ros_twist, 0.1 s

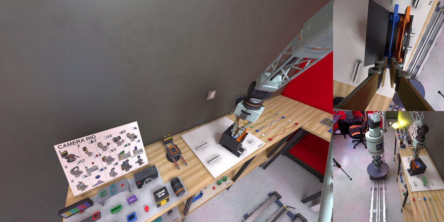R 775 119 206, 0 1 -100, -34 -94 -1, 8. Base. Camera 55 255 815, 69 41 -60, 51 -86 0

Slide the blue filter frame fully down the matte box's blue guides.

twist: {linear: {x: 0.000, y: 0.000, z: -0.007}, angular: {x: 0.00, y: 0.00, z: 0.00}}
gripper: {position: 0.000}
cmd_vel: {linear: {x: 0.000, y: 0.000}, angular: {z: 0.00}}
